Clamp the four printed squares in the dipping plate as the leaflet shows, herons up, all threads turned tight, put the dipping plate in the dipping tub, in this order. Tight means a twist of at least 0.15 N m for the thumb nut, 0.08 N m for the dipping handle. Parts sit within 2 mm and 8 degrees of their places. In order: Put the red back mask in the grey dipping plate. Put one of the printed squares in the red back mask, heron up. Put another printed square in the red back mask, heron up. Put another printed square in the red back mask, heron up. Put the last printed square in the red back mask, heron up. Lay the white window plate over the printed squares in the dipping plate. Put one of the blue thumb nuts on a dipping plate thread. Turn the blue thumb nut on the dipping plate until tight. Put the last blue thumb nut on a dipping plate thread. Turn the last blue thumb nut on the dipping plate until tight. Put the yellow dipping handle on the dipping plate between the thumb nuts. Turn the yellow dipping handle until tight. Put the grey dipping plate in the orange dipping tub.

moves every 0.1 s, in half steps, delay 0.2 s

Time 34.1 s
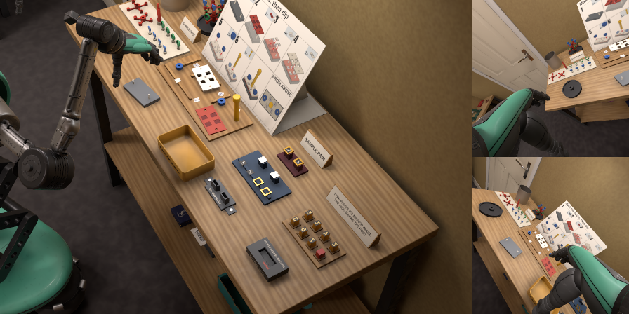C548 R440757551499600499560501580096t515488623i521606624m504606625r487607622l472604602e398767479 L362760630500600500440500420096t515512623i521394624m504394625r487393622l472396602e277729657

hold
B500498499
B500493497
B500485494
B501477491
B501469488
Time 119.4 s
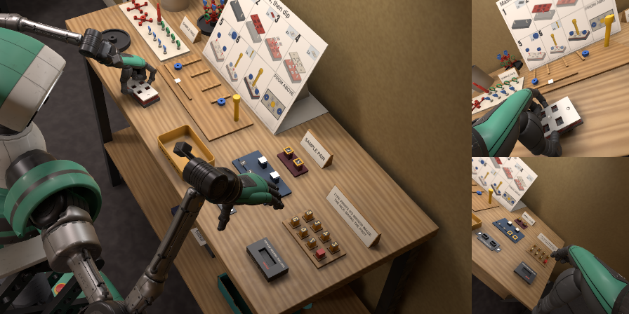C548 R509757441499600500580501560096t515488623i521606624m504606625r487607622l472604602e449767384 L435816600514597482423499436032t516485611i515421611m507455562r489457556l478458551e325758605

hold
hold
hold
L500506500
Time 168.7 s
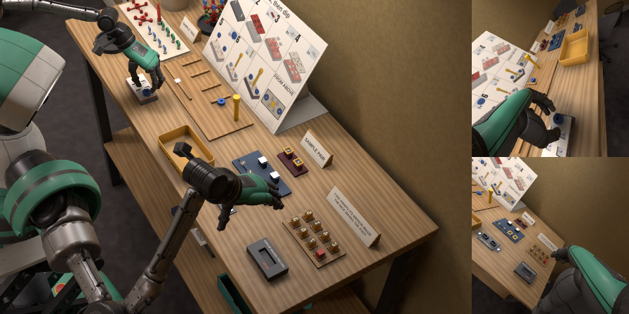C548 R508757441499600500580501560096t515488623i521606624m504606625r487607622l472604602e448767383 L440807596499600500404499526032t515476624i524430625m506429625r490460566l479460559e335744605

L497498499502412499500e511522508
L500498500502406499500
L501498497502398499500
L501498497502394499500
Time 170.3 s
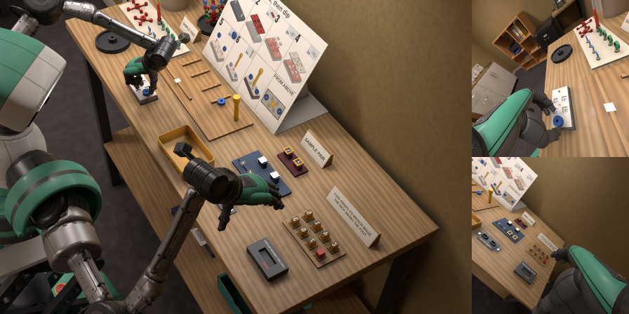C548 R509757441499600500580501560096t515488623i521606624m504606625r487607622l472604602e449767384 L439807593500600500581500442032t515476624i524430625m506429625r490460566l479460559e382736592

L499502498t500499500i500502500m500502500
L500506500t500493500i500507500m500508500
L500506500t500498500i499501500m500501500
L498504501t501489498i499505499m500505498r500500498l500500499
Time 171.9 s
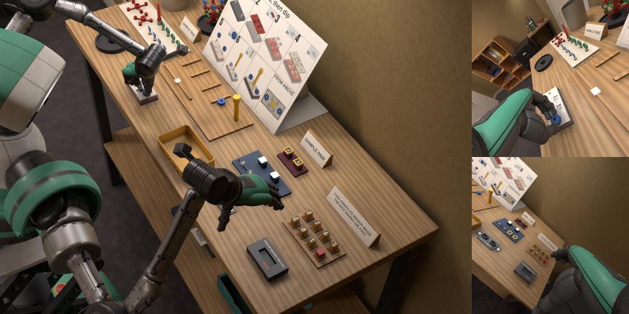C548 R508757441499600500580501560096t515488623i521606624m504606625r487607622l472604602e448767384 L439810594501600500546500411012t514466624i524438625m506441624r490460562l479460556e375733594

L501514502499620503500e386556549
L502514504498620501500e386566539
L502514504498618501500e389554524
L502514504498614501500
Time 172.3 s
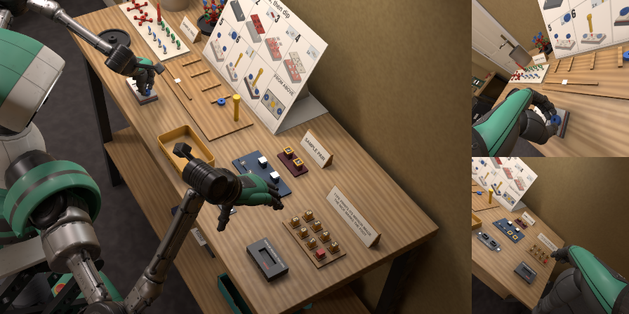C548 R508757441499600500580501560096t515488623i521606624m504606625r487607622l472604602e448767384 L439810594500600500465500407012t514467624i524438625m506441624r490459562l479460556e355737603

L501514502498606501500
L503516501498596501500
L503516501498590501500
L504516500498588501500t503494498i500502499e499532507
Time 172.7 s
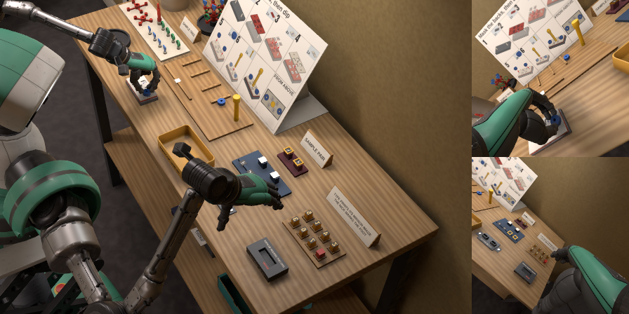C548 R508757441499600500580501560096t515488623i521606624m504606625r487607622l472604602e448767383 L440810594499600500408499460012t514467624i524439625m506441624r490459562l479460556e336746606

Re502500499 L504516500497588499500e511544510
L504516498497594499500e527556511
L504516498498602501500m500499500e550558512
L505516496496610502500i499501500e572540508
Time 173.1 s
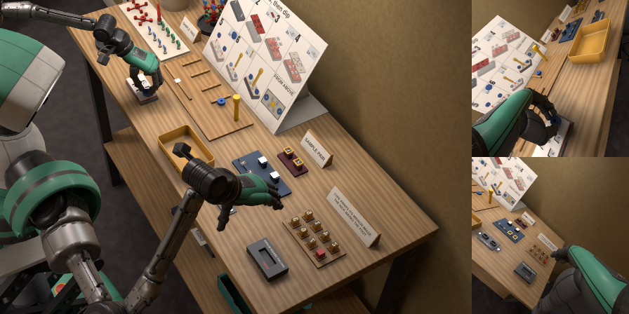C548 R508757441499600500580501560096t515488623i521606624m504606625r487607622l472604602e448767384 L440810594499600501402499520013t514468623i524439624m506441624r490459562l479460556e335752607

L506516493496614502500t502493499m500501500e589524502
L507514492496618500500t501494499i499503500m500501500r500500501e606516494
L505514491496620500500e613514486
L503514492496622502500i500505499l500500501e617508476
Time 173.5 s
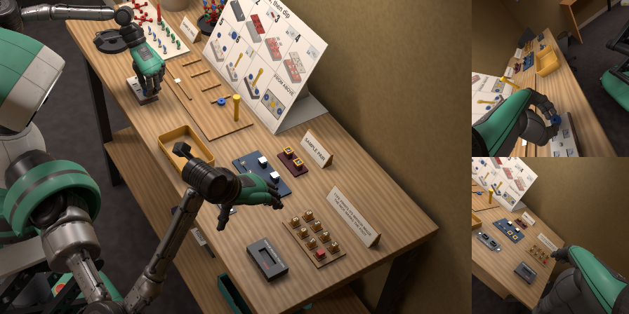C548 R508757441499600500580501560096t515488623i521606624m504606625r487607622l472604602e448766383 L441810594499600501442499581014t515468623i523437625m506441624r490459562l479460556e348760608

L502512490496622502500t500492499e613498467
L502506490498620501500t500490498r500500499e599494462
L500504491498620501500t500489497i499506498m500502499l501500499e585490460
L499504494498620501500e572476459
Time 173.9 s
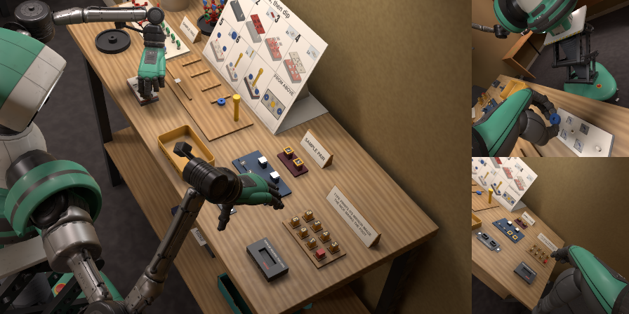C548 R509757441499600500580501560096t515488623i521606624m504606625r487607622l472604602e448767383 L442811593500600500522500598015t515469624i524437625m506441624r490459562l478460556e370761604

L497502495498620501500t501488497i498508498m500503499r500499499l500500498e554458464
L497502495498602501500t502487497m499504499r500499498e533454471
L498502496499560503500t502486496i498510497m499504498
L500502500501522502500t502485495m500505498l500499499
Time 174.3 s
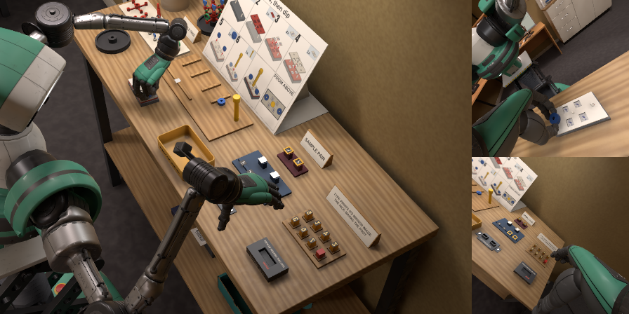C548 R509757441499600500580501560096t515488623i521606624m504606625r487607622l472604602e448766383 L441811592501600500587499549014t515468624i524437625m507441624r490459561l479460555e384756597

Lt502484495i499511497r500500498
Lt502483494i498512496l500499498
Lt502482494m499506497r500499498
L500502500t502485496i498510497m499505498
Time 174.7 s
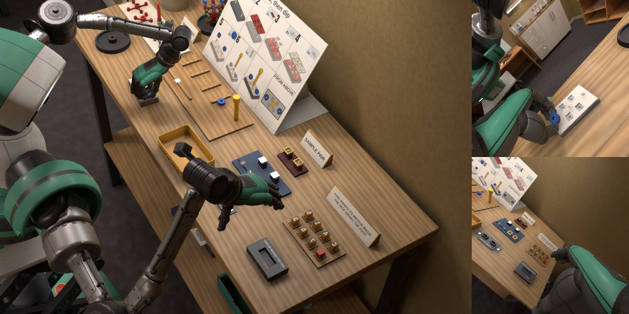C548 R509757441499600500580501560096t515488623i521606624m504606625r487607622l472604602e448766383 L441811591500600500597500525014t515468624i524436626m506441624r490458559l478459554e386752595

L500500500t501494498i500504499m500502499r499500500l500500501
L500494500t500501500i501500500m501499500r500501501
L500484500t500501500i500499500m501499500e498482496
L500474500500496500500t500501500i500498500m500498500e499472494
L500478500500460500500t500502500i500498500m500498500e494484501
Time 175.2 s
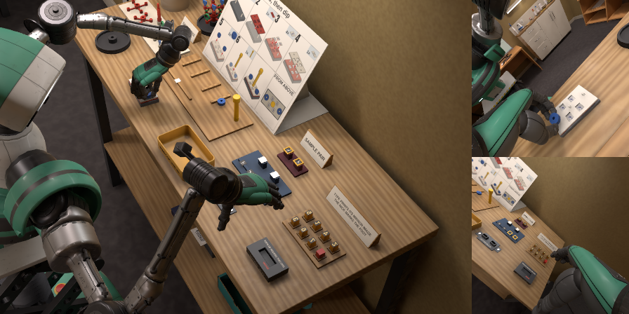C548 R509757441499600500580501560096t515488623i521606624m504606625r487607622l472604602e448766383 L441811591500600500597500525015t514469624i524436626m506441625r490458558l478459553e386752595

L499490503502416499500t500505500i500495500m500493500r500500502l500500501e478500515
L498500505502390499500t500506500m500491500r500502503l501502503e460508528
L499502507500384500500r500502503l500501503
L500502504500384500500t501503500m500496501r500502503l500500502e429504538
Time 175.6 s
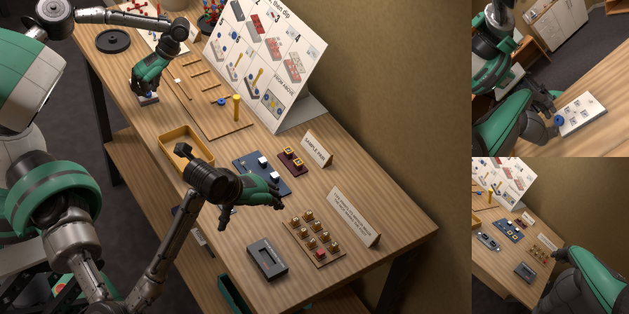C548 R509757441499600500580501560096t515488623i521606624m504606625r487607622l472604602e448767384 L441807591500600501586500551022t514472624i524433626m507437625r490459559l478459554e385749595

L500500504502384499500r500500502l500500502
L500498504502384499500r500500502
L498498505501384497500r500499503l501501503
L497498504501384497500i499500500r500500502l501500501
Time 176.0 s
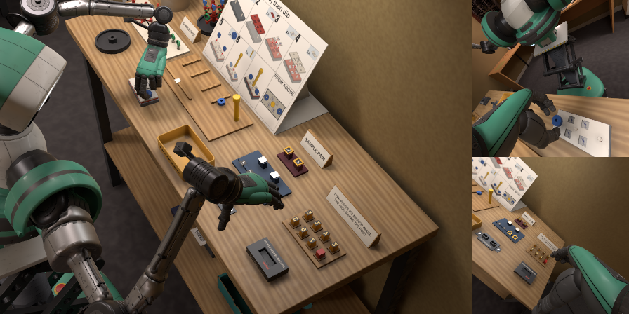C548 R509757441499600500580501560096t515488623i521606624m504606625r487607622l472604602e448767384 L442808592499600501522499597031t515476624i524430626m507430625r490461563l478460557e371750602

L497498504501384497500r500499501l501500501
Re500502500 L497498504501386497500e399484501
L496498502501388497500
L496498500501398497500
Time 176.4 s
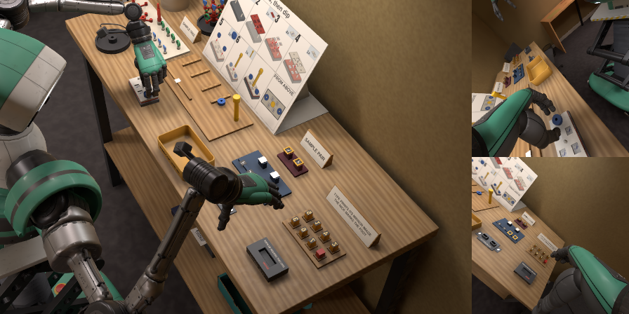C548 R509757441499600500580501560096t515488623i521606624m504606625r487607622l472604602e449767384 L441808593499600501444499583032t515476624i524430626m507429625r490460566l479461559e350750607

L497498499501412497500e458466487
L498498501502420499500e479468488
L497498499502420499500e486484493
L496500497502420499500e496508502
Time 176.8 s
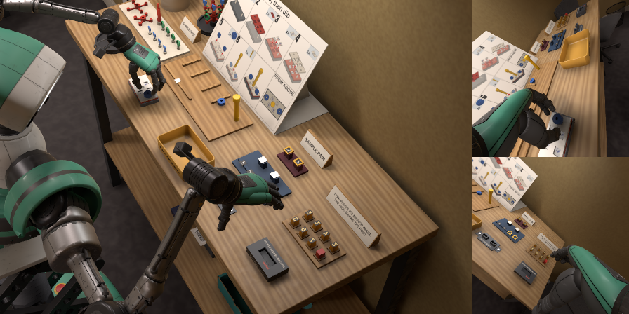C548 R509757441499600500580501560096t515488623i521606624m504606625r487607622l472604602e449767384 L440808594500600500403500526032t515476624i523430626m507429625r490460566l479461559e336745605

L499498498502418499500e511522508
L498498501502404499500e534522511
L500498500502392499500
L501496497502386499500
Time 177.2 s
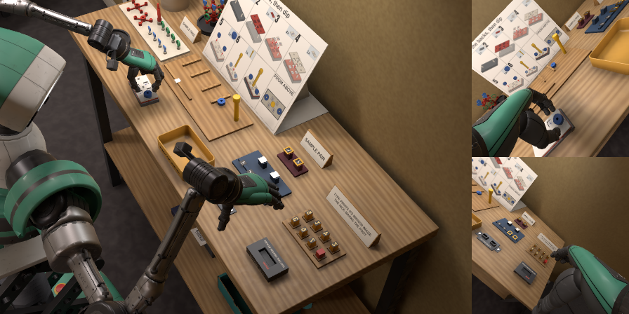C548 R509757441499600500580501560096t515488623i521606624m504606625r487607622l472604602e449767384 L440808593499600500404499470032t515476624i523430626m507429625r490460566l479461559e335744605

L499498494502384499500
L499500494503382501500e616470478
L499502494501384502500e615468468
L500500496501384502500
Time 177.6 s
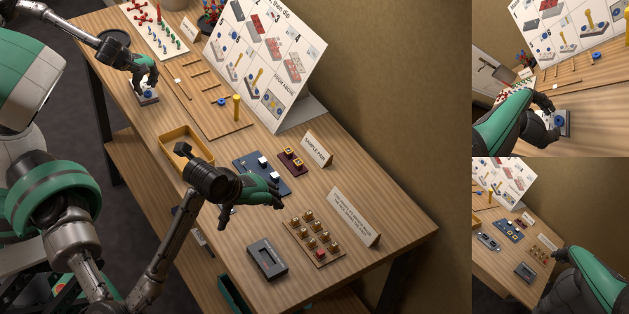C548 R509757441499600500580501560096t515488623i521606624m504606625r487607622l472604602e449767384 L439807593500600499453500412032t515476624i523430626m507429625r490460566l479461559e350742605

L500498496501384502500e596498465
L499502494499384503500e589492458
L502502495499392503500e573476452
L503500496501430502500
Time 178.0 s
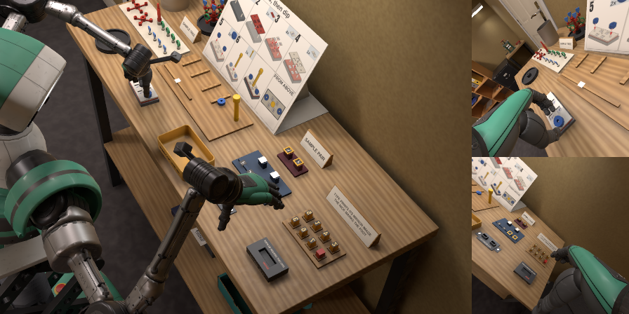C548 R509757441499600500580501560096t515488623i521606624m504606625r487607622l472604602e449767384 L439807592501600500532500405032t515476624i523430626m507429625r490460566l479461559e371739599

L502496499501472502500
hold
L498500501
hold
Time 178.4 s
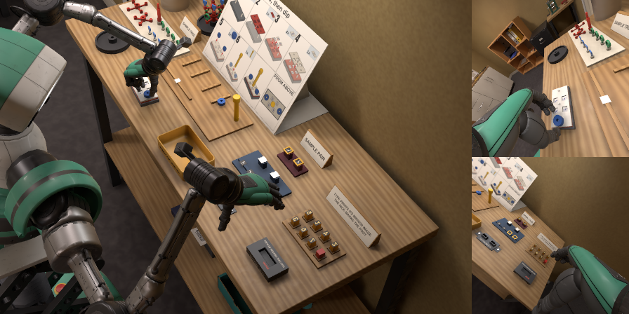C548 R509757441499600500580501560096t515488623i521606624m504606625r487607622l472604602e449767384 L440807591500600500575500434032t515476624i523430626m507429625r490460566l479461559e381736592

L500500500500500500500
Lt500498500i500504500m500503500
L500502500t500492500i500506500m500509500
L499504503499500498500t500490501i500507500m500505500
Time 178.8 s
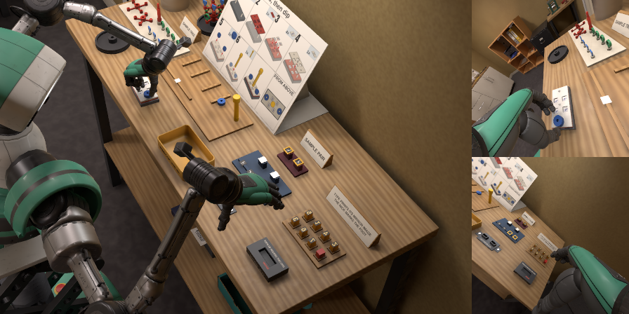C548 R509757441499600500580501560096t515488623i521606624m504606625r487607622l472604602e449767384 L440807592499600500575500434032t515476624i523430626m507430625r490460566l479461559e381736593

L499504503t500496500i500507499m500506499
L500504500t500496500m500504500
L500504500t500494498i500504499m500505499
L500504500t500498500i500501500m500501500
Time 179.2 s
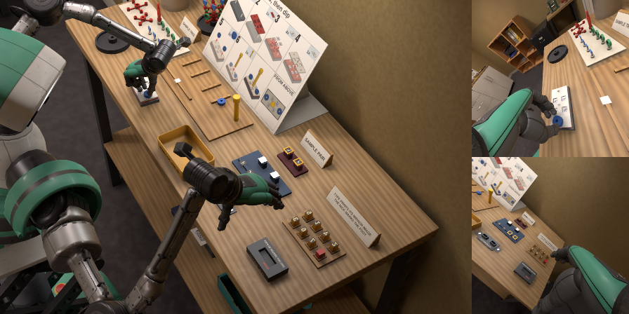C548 R509757441499600500580501560096t515488623i521606624m504606625r487607622l472604602e449767384 L440808592500600500575500434015t515468625i523439625m507438625r490460566l479461559e381737593

L500508500t500495499i500502500m500502499
L500514500t500502501i500499501m500499501
L498522501
L498532501500508500500t500504501
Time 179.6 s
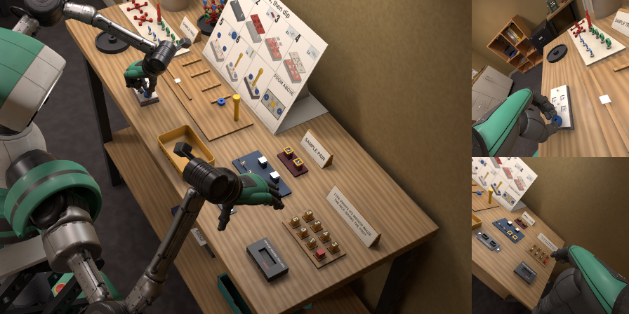C548 R509757441499600500580501560096t515488623i521606624m504606625r487607622l472604602e449767384 L440809592500600500575500434008t515464624i523441625m507441625r490460566l479461559e381737593

L496534502501542502500e486496507
L495532504499582503500e465488514
L496532506497604504500t500506502i501499500e448486520
L494532507498608505500t500507502e431492528
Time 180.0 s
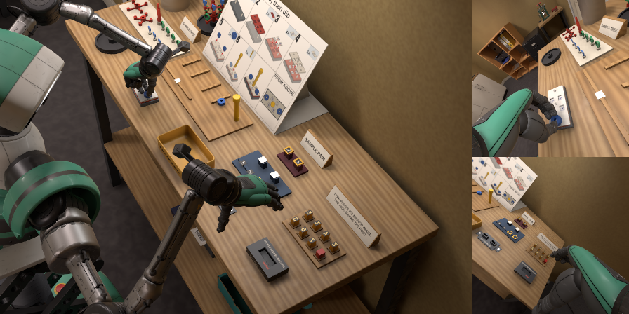C548 R508757441499600500580501560096t515488623i521606624m504606625r487607622l472604602e448767383 L440809592502600501562500421008t515463623i523440626m507440626r490460566l479461559e380736593

L494532507500610504500e423500530
L494532507500610504500t501508503e407528542
L496532506500610504500t501508503e400554545
L497532508499608503500e395570541
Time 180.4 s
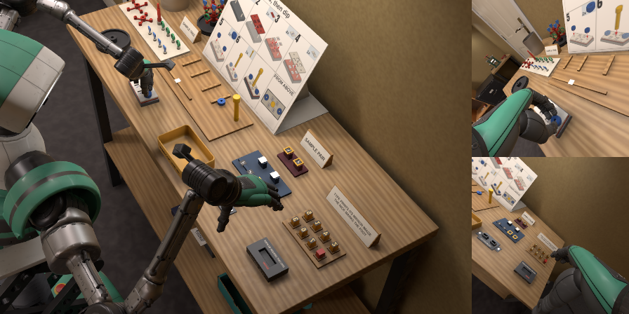C548 R508757441499600500580501560096t515488623i521606624m504606625r487607622l472604602e449767384 L440809592502600500490500400009t514464623i524439625m507440626r490460566l479461559e366733598

L497532508499608503500t501509503i499501500e396560527
L495532509501608502500t501509503e413550512
L497534508502602504500t500509503e430538507
L497534508501596502500t500510503e453532503
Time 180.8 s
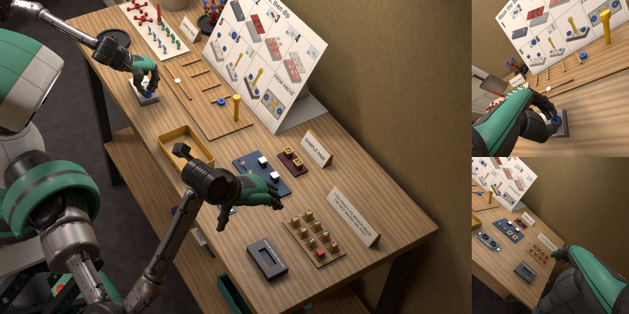C548 R508757441499600500580501560096t515488623i521606624m504606625r487607622l472604602e448766383 L440809593501600499424500435010t516465624i524439626m507439626r490460566l479461559e345742605

L499534507499590503500t499511503
L499534507498586501500e490538507
Re502502499 L499536507498586501500t499512502e503554512
L499536507498590501500i500501499e521566512
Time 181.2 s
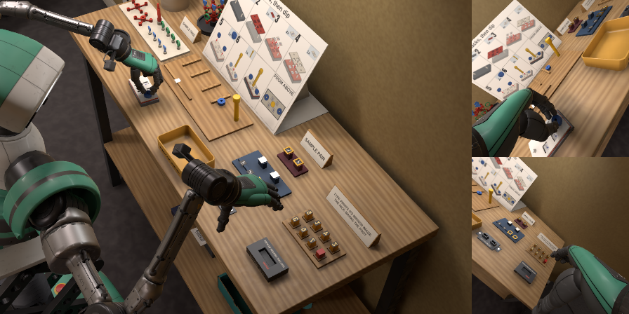C548 R508757441499600500580501560096t515488623i521606624m504606625r487607622l472604602e449767384 L441809593500600500400500496010t516464624i524439626m507439626r490460566l479461559e335748606

L498536505499596503500t498513502e536562512
L498536505498602501500e557546508
L499534503496606502500t497514503e580530504
L501534502496610502500t498506502i500501500m500502499e592524498
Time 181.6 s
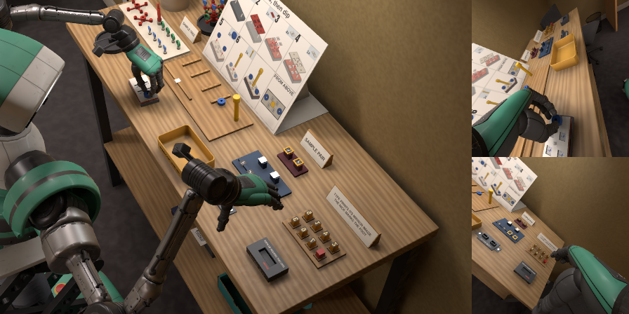C548 R508757441499600500580501560096t515488623i521606624m504606625r487607622l472604602e448766383 L441809593501600501417500556010t517464624i524439625m507439626r490460566l479461559e339757608

L501534502496608502500t499499499i499503499m499504498r500500499l500500499e598518491
L499534503496576502500t500493498i499505499m499505498r500500497l500500497
Lt500492498i499506498m500506498
L499532503499508503500t501488497i499508498m500507497r500500497l501500497
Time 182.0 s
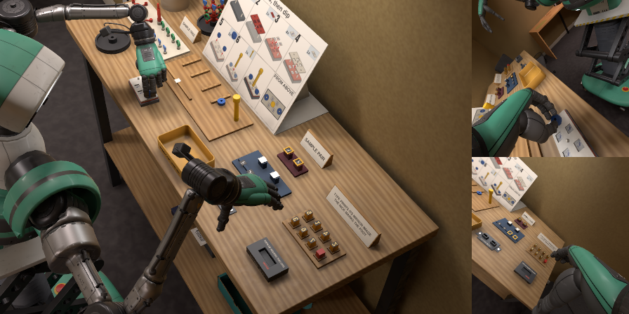C548 R508757441499600500580501560096t515488623i521606624m504606625r487607622l472604602e448767384 L442809593501600501476500597008t516463622i524439625m506441625r490460565l479460559e356760608

Lr500500497
Lt501490497i499507498l500500498
Lt501493498i499505499m500506498r499500497l500500498
Lt500496499i499504499m500504498l500500498
